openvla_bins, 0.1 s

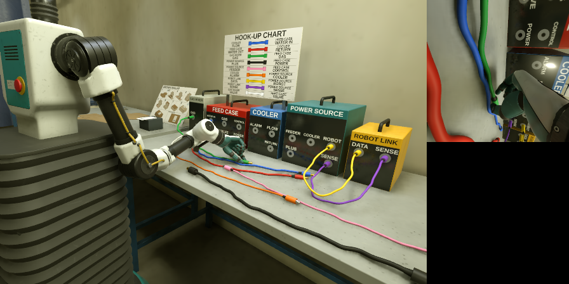R 126 79 1054, 66 74 -9, 40 -25 88, 12, tips 14 27 124, 15 66 125, 7 44 74, -10 40 66, -22 39 60. Base. Camera 377, 3 -96 -28

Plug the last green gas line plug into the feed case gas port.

128 128 128 128 128 128 30 128 129 128 128 128 128 128 128 128 128 128 128 128 128 128 128 128 128
